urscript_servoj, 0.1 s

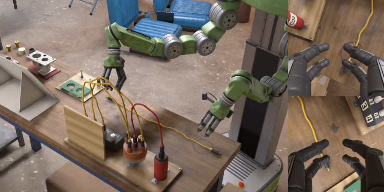R joints 26 35 45 38 79 -134 45, 668 -351 114, 35 35 -87, 93 -22 28, 25, tips 18 -21 146, 18 21 146, -18 21 147, -18 -21 147. L joints 1 -8 88 49 64 -131 80, 590 135 126, 39 -27 -88, -85 -47 -24, 26, tips 18 21 147, 18 -21 146, -18 -21 147, -18 21 147. Torso joints 584. Base. Camera 1597 846 1192, -55 -58 -60, -73 68 1
servoj([0.4487, 0.6096, 0.7922, 0.6710, 1.3781, -2.3465, 0.7893]) # right
rq_move(204) # right
set_thumb([0.018, -0.021, 0.146]) # right
set_index([0.018, 0.021, 0.146]) # right
set_middle([-0.018, 0.021, 0.147]) # right
set_ring([-0.018, -0.021, 0.147]) # right
servoj([0.0140, -0.1472, 1.5322, 0.8533, 1.1149, -2.2805, 1.3892]) # left
rq_move(203) # left
set_thumb([0.018, 0.021, 0.147]) # left
set_index([0.018, -0.021, 0.146]) # left
set_middle([-0.018, -0.021, 0.147]) # left
set_ring([-0.018, 0.021, 0.147]) # left
set_torso([0.584])
set_base([0.000, 0.000, 0.0000])

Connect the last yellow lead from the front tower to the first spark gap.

servoj([0.3925, 0.7415, 0.6946, 0.5773, 1.2448, -2.5017, 0.6853]) # right
servoj([-0.0104, -0.0229, 1.5182, 0.6584, 1.2026, -2.5663, 1.4238]) # left
rq_move(202) # left
set_index([0.018, -0.022, 0.147]) # left
set_middle([-0.018, -0.022, 0.147]) # left
set_ring([-0.018, 0.022, 0.147]) # left
set_torso([0.590])
set_base([0.000, 0.000, 0.0001])
